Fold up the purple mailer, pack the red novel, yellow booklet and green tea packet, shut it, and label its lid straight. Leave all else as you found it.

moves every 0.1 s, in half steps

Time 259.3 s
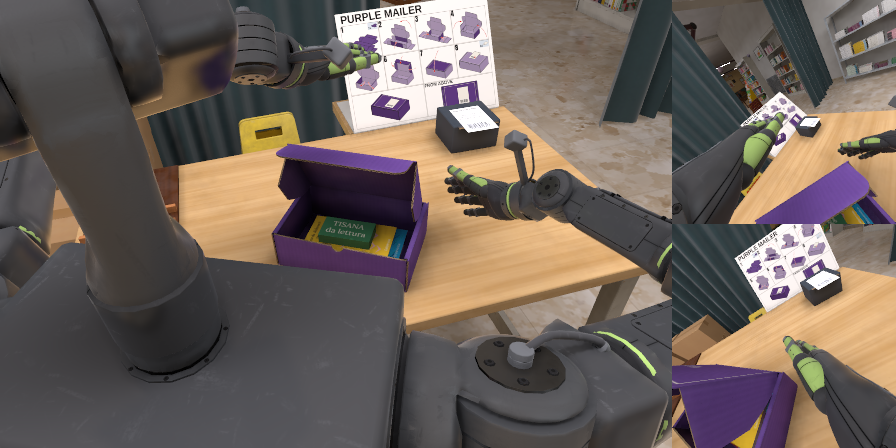C540 R538647426413549506521527594029t556604574i527643597m504654602r482645598l461621588e596602326 L502594424525594524461533414028t556396574i526359600m505347602r483358602l460377585e400570392

R490516541489492507500 L601522489519504530500
R492504519 L545508491
L505498493
L492496497502500498500
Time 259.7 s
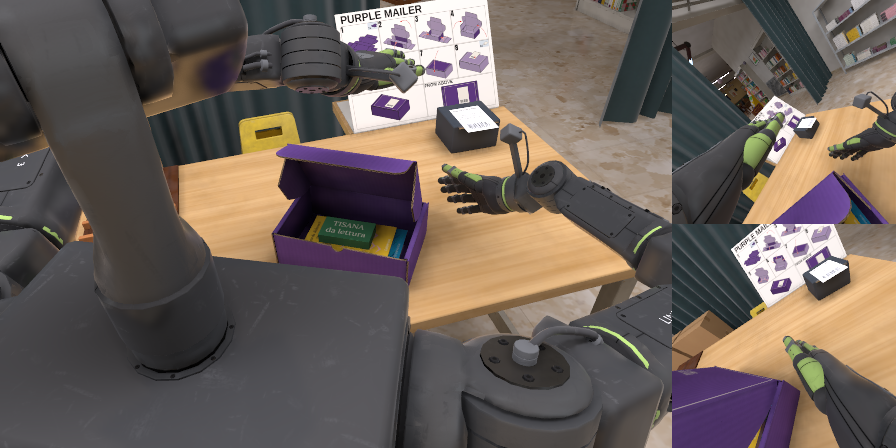C540 R537648430411546502518531593029t556604574i527643597m504654602r482645598l461621588e592606333 L511596423516594530456534417028t556396574i526359600m505347602r483358602l460377585e417567394

hold
R502500498
hold
Li500500499r500496495
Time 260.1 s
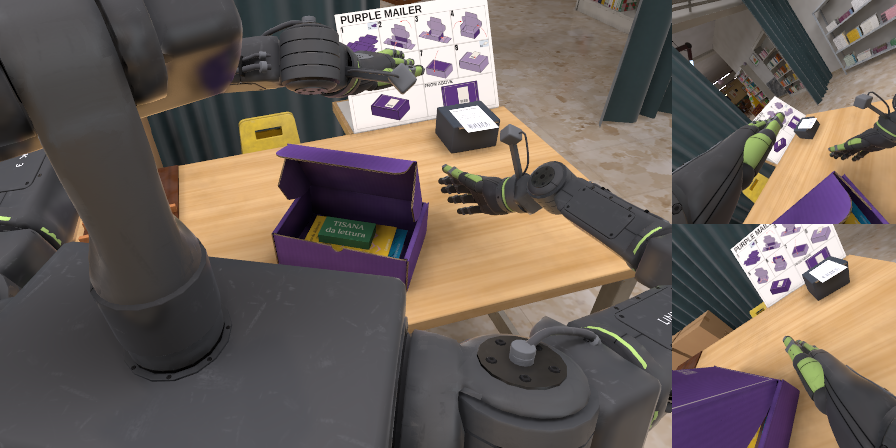C540 R538648430412547502518531593029t556604574i527643597m504654602r482645598l461621588e592606332 L512596423516594530456534417028t556396574i526359600m505347602r483358602l460377585e417567394

Lt510508504i500504504m500502502
R496496498 Lt523533520i498515513m500513512r501502501l501501502
Lt514562538i496522517m499523518r502515512l503505506
Lt480585544i496522514m499537519r503524517l507511512
